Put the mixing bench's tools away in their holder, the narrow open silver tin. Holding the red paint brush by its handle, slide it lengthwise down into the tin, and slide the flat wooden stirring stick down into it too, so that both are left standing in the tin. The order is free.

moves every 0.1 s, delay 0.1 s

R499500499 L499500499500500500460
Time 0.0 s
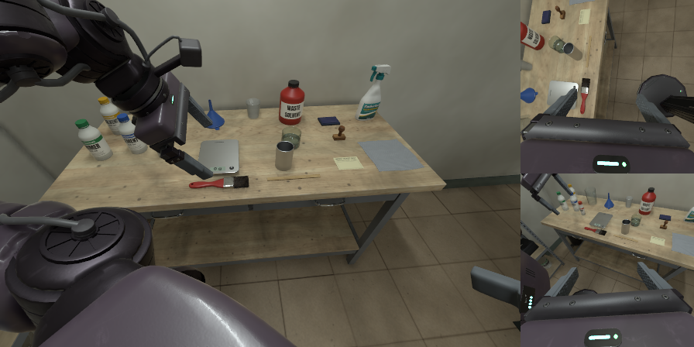C546 R564554274457560568584499554110e620556171 L478565327540587528512526404110e390540281

L497502502500500500460e499499494
L493506507500500500460e498496484
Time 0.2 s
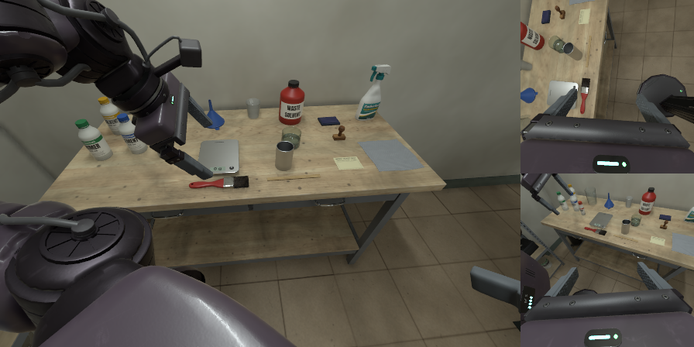C546 R564554274457560567584500554110e620556171 L478566327540587528512526404110e390540281

L487513515500500499500e498494471
R500499498 L479521525500500498500e499496470
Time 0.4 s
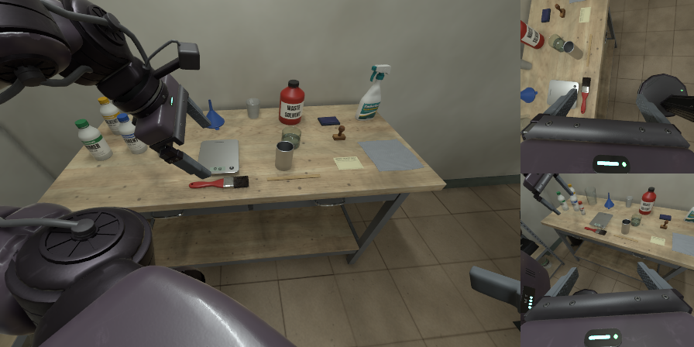C546 R564555274457560567584500554110e620556171 L476568330540587528512526404105e390539278

L473529533499500497460e499501480
L470533538499500496467
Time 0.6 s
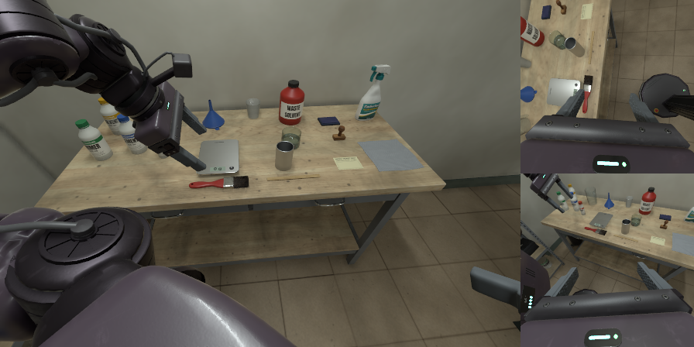C545 R564554274457560568584499554110e620556171 L471573336541587527512525404076e389538271

L470536540499500496500
L471537539498501496500
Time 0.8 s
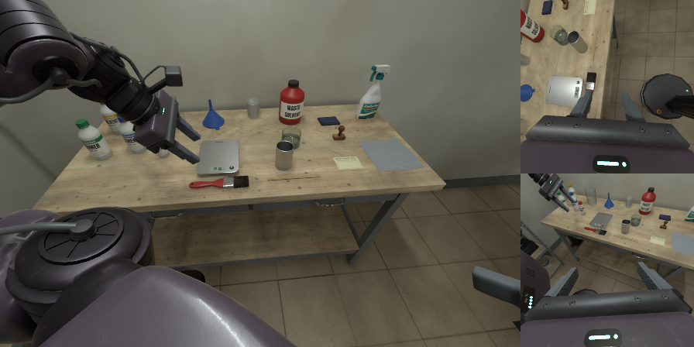C546 R564554274457560568584499554110e620556171 L464582347545586526513523403051e389539269

L472539538498501495500
L473540537498501495500
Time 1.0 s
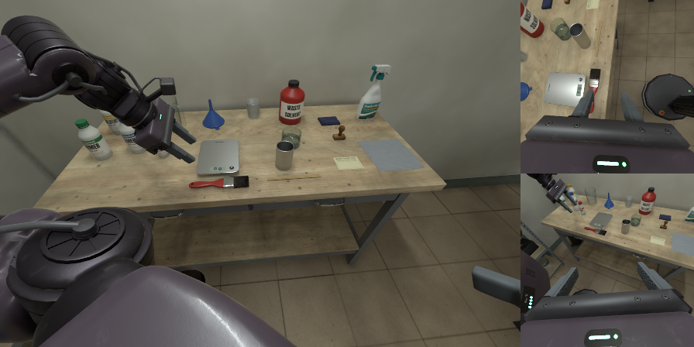C546 R564554274457560567584500554110e620556171 L457591355549584523512520403051e390539271

L475542535497501495500
L477544534496501495500
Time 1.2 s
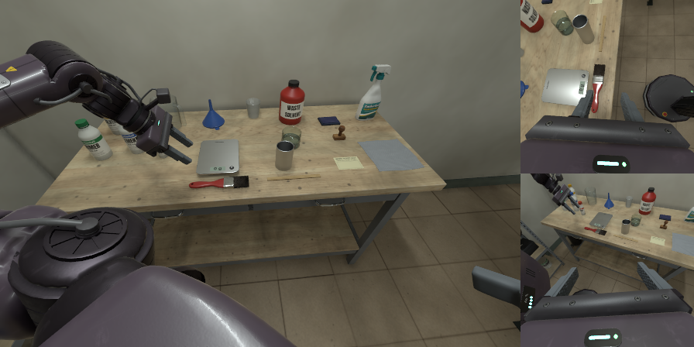C546 R564554274457560568584499554110e620556171 L453598362551583522512518402051e390539274

L481547533495501494500
L484549530494501493500e507515541
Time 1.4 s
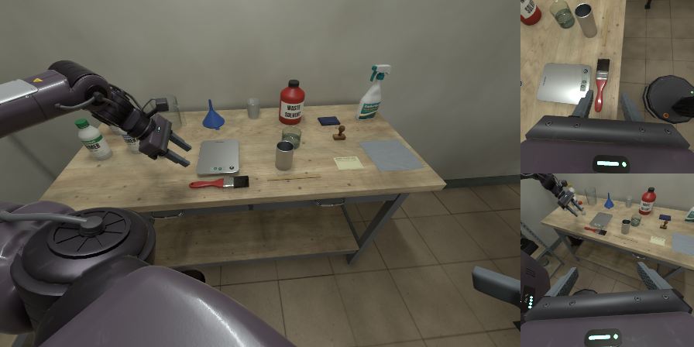C546 R564554274457560568584499554110e620556171 L448608369555582518512514402051e391539281

L490550524493502493500e508519541
L497548517493502494500
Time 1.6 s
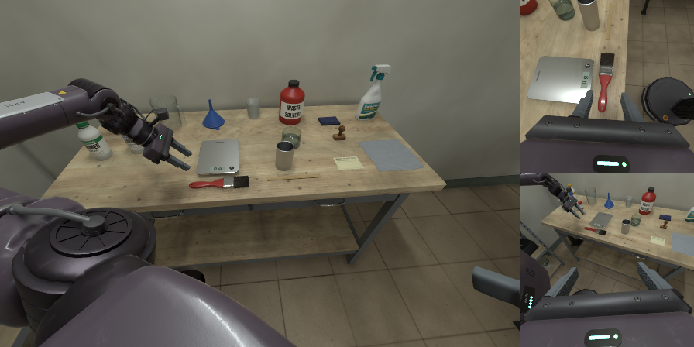C546 R564554274457560567584499554110e620556170 L445622377561578512511506401051e393545294

L501539509494501496500
L503526503497501498500
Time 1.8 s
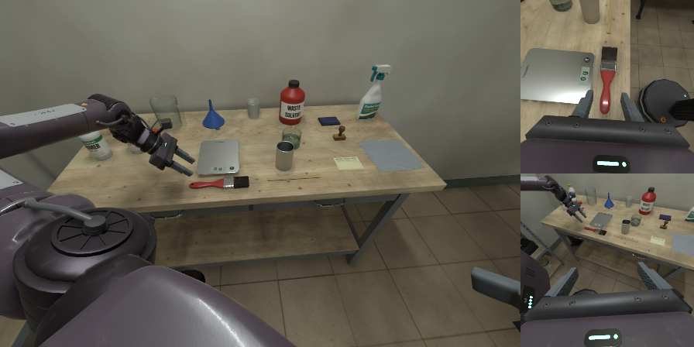C546 R564554274457560567584499554110e620556170 L445631379564577507510500400051e396548300

L503513499
hold
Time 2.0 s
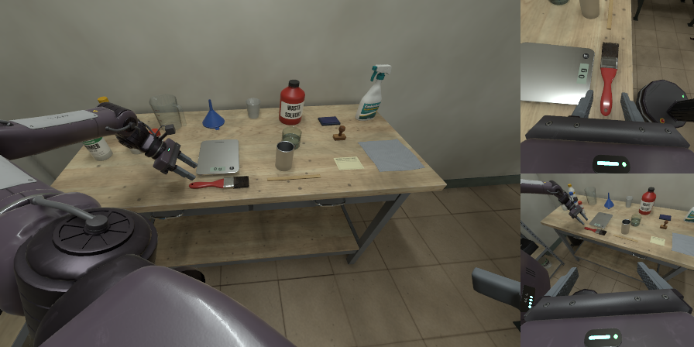C546 R564554274457560567584499554110e620556170 L445635379564576506509500400051e397549302

hold
hold
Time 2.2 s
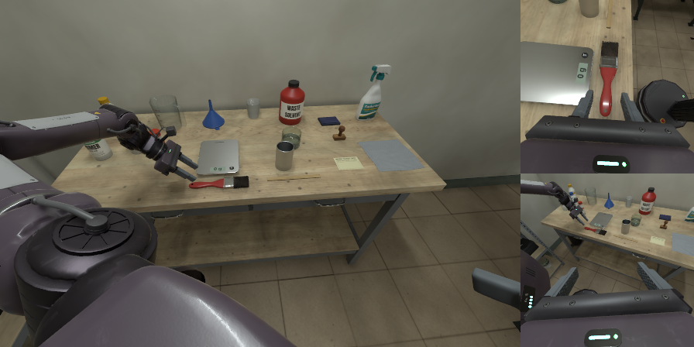C546 R564554274457560568584499554110e620556170 L446635379564576506509500400051e397549303

hold
hold
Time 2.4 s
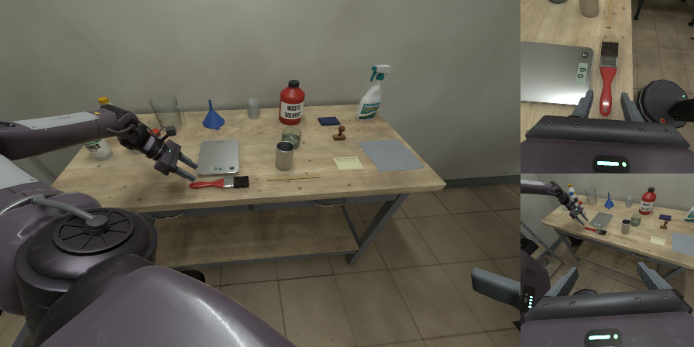C546 R564554274457560567584499554110e620556170 L446635379564576506509500400051e397549303

hold
L501498498
hold
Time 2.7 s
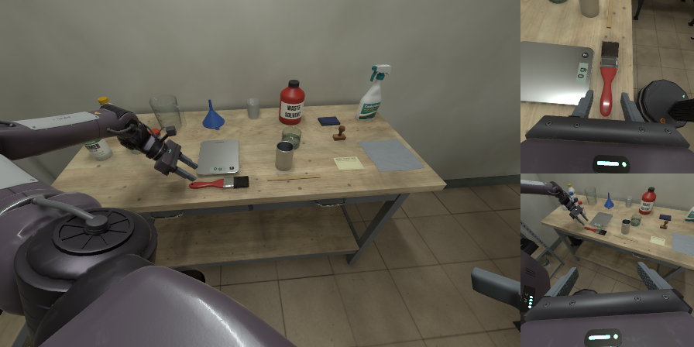C546 R564554274457560567584499554110e620556170 L446635379564576506509500400051e397549302

L500498498
hold
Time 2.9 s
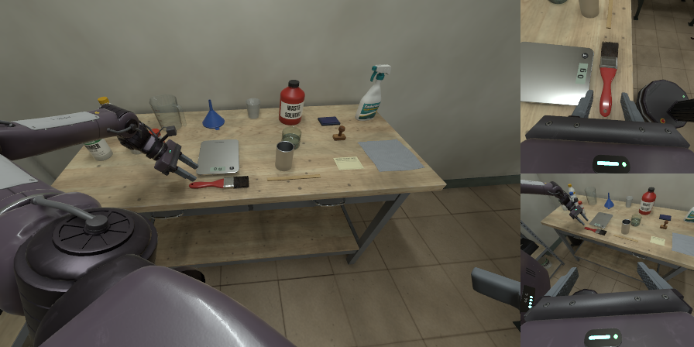C546 R564554274457560567584499554110e620556170 L446635379564576506509500400051e397549303

hold
L503504499
L506510499
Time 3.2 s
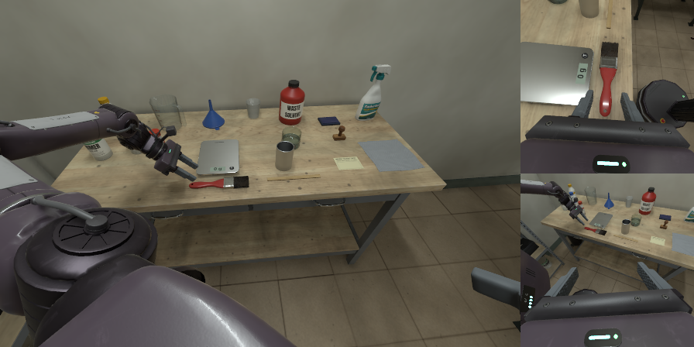C546 R564554274457560567584499554110e620556170 L446635379564576506510500400051e397549303

L510518500
L513524500
